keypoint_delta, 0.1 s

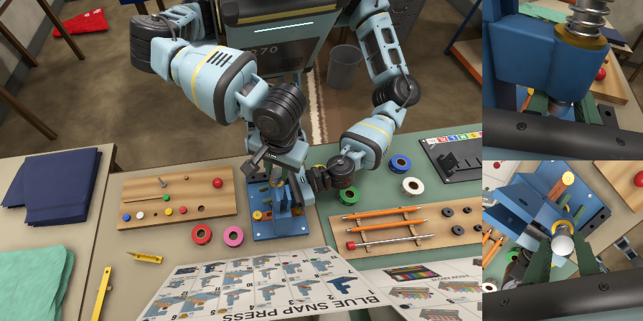R 35 529 295, 1 100 1, -88 0 48, 29. L 5 648 293, -97 18 -19, -19 0 98, 27. Base. Camera 734, -8 84 53, 100 9 0

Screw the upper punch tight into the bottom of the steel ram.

R501500501491500503507500494 L523495503501500496499500504 B500500500
